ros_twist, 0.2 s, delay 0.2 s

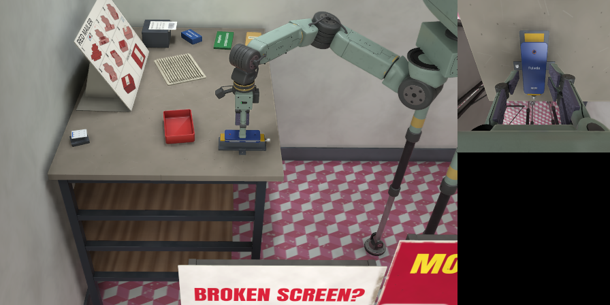R 788 -16 75, 0 0 -100, -14 -99 0, 55. Base. Camera 1027 1230 1034, -12 -76 -64, -99 14 1

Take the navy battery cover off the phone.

twist: {linear: {x: -0.004, y: 0.001, z: -0.026}, angular: {x: 0.00, y: 0.00, z: 0.00}}
gripper: {position: 0.055}
cmd_vel: {linear: {x: 0.000, y: 0.000}, angular: {z: 0.00}}
